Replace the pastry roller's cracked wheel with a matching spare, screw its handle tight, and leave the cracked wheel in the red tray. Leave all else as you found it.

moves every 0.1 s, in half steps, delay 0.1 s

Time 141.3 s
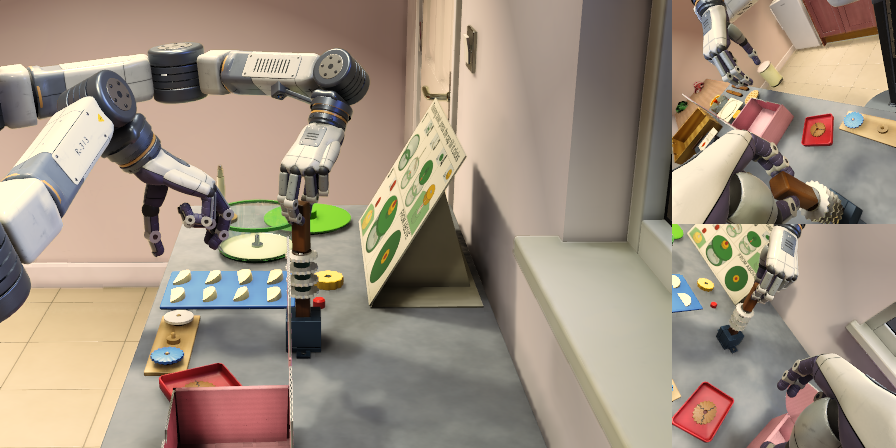C519 R451609565500600500589500545058t515510624i524583626m507583625r490540566l479539559e413582474 L486619623500600499554501584017t516467623i522435625m507435624r490457556l478458551e433575678

L500502500502568500500e523494418
L500502500502564500500
L500500500502558500500
L498502500502552500500t497464481m499515492e510486435
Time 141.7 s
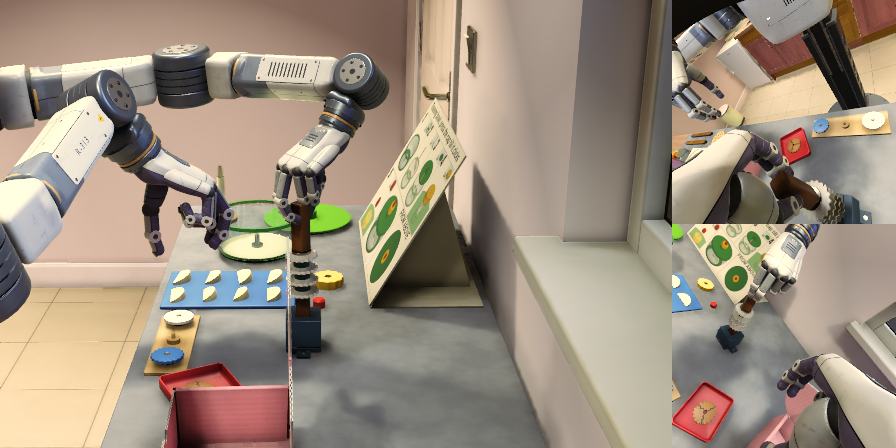C519 R451609565500600500589500545058t515510624i524583626m507583625r490540566l479539559e413582474 L486619622500600499584500554016t521467623i522434625m507438624r490457556l478458551e437574664

L498502502500538500500
Lt492464481i500522492m499512493
hold
L500500502500500500500t489465482m499512494
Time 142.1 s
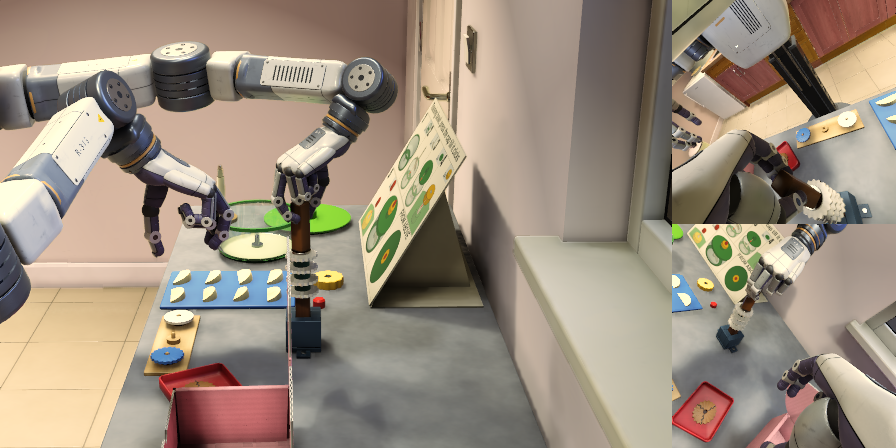C519 R451609565500600500589500545058t515510624i524583626m507583625r490540566l479539559e413582474 L486619622500600499593501536015t525466623i521433625m506440623r490457556l478458551e438573658

hold
Lt487464481m500511494
hold
hold
L498500502502494498500t491468484i500520493m499509495
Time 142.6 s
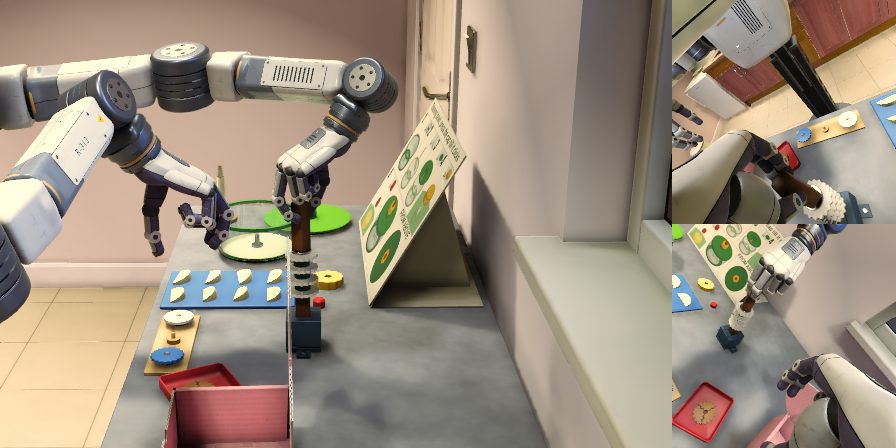C519 R451609565500600500589500545058t515510624i524583626m507583625r490540566l479539559e413582474 L487619622500600499593501537015t525467623i522433625m506440623r490457556l478458551e438573658

L498500502502488498500t495487496i500508498m500504498
L498500502502488498500t500501500i500499500m500499500
L498498502502490500500t500503500i499497500m500497500
L498482500502486500500t500504500i500495500m500496500
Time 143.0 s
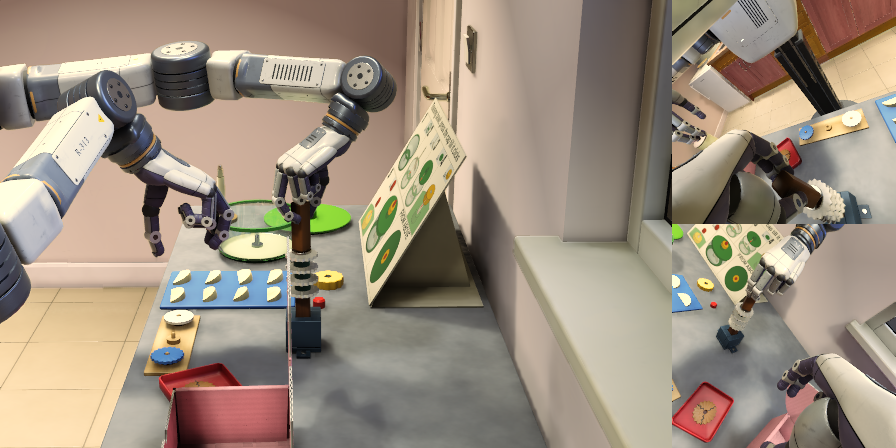C519 R451609565500600500589500545058t515510624i524583626m507583625r490540566l479539559e413582474 L486618622500600500590500544018t525469623i522432625m506439624r490457556l478458551e437573661

L498462500500480500500t495513501i500488500m500487501r500500503l501502502
L498434502500476498500t492513501i501491500r500501504l500501503
L493422509500474500500t492509501i501497500r500502507l501502505
L475422528500474500500i501502500l500501503e476454568
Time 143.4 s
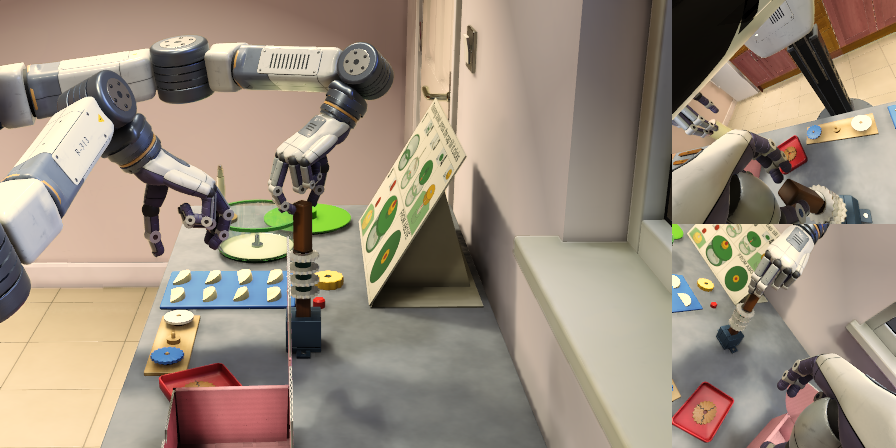C519 R451609565500600500589500545058t515510624i524583626m507583625r490540566l479539559e413582474 L486610623500600500584499555041t520481624i522422625m506427625r490458559l478459553e436568665

L455438552500472500500t497500500i501503500m500499501r500500504
L440458570498472500500r500500502l500500502
L438474572498474500500m500499500r500500502
L447486559498474500500
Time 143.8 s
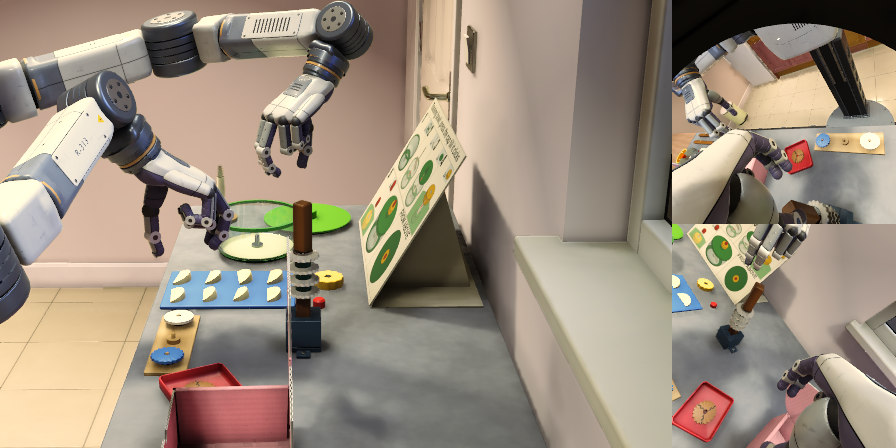C519 R450609565500600500589500545058t515510624i524583626m507583625r490540566l479539559e413582474 L478599632501600500572499569042t516482624i524425625m506425626r490459564l478460557e427563687

L462490542500476500500r500500502l501500502
L478496520500484502500
hold
L500500500l500501501
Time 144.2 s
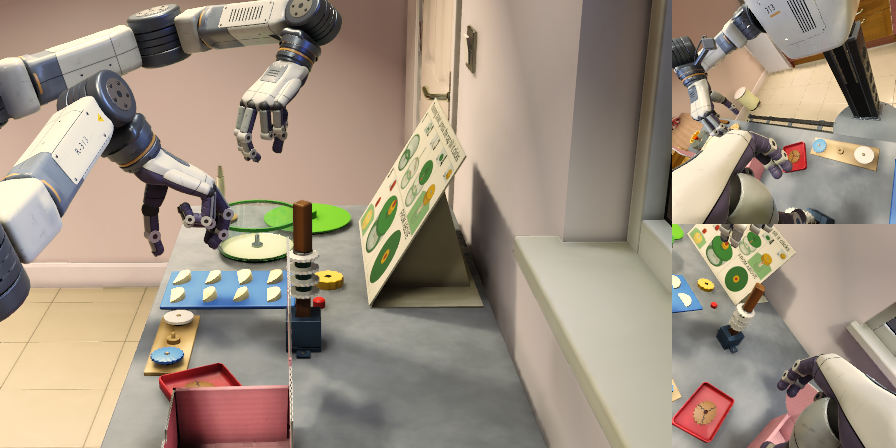C519 R450609565500600500589500545058t515510624i524583626m507583625r490540566l479539559e413582474 L471597639501600500563499578042t516482624i524425625m506425625r490459566l479460559e422563697

hold
hold
hold
hold
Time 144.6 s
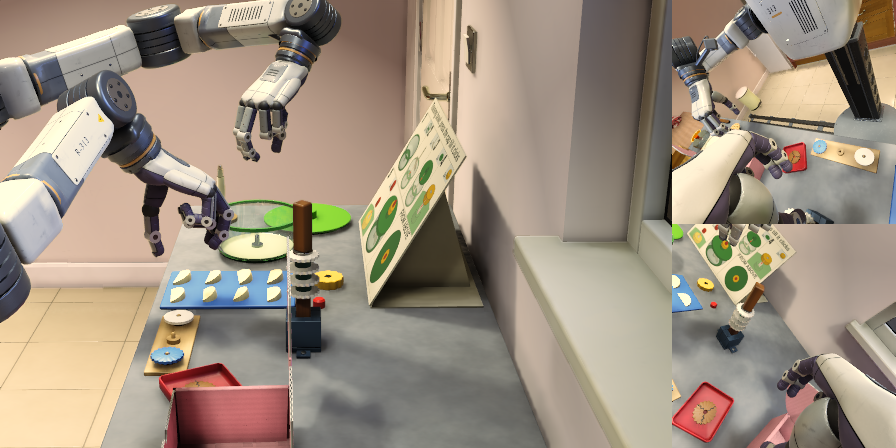C519 R451609565500600500589500545058t515510624i524583626m507583625r490540566l479539559e413582474 L471597640500600500563500578042t516482624i524425625m506425625r490459566l478461560e422563697

hold
hold
hold
hold
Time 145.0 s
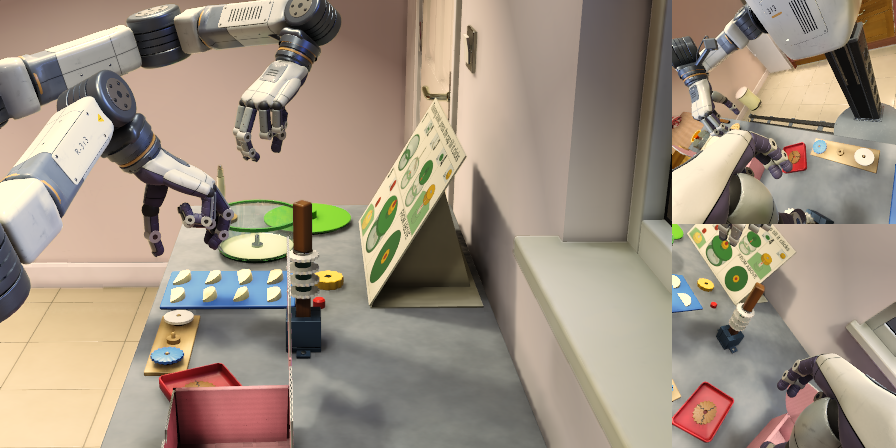C519 R451609565500600500589500545058t515510624i524583626m507583625r490540566l479539559e413582474 L471597640500600500563500578042t516482624i524425625m506425625r490459566l478461560e422563697

hold
hold
hold
hold
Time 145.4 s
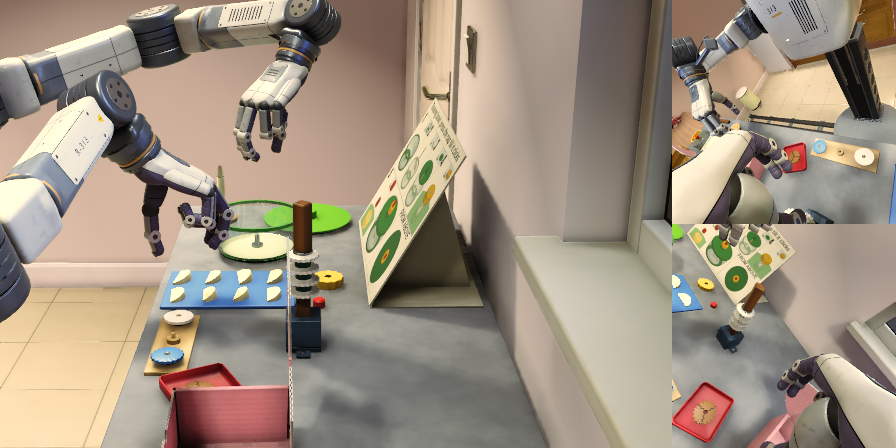C519 R450609565500600500589500545058t515510624i524583626m507583625r490540566l479539559e413582474 L471597640500600500563500578042t516482624i524425625m506425625r490459566l478461560e422563697

done
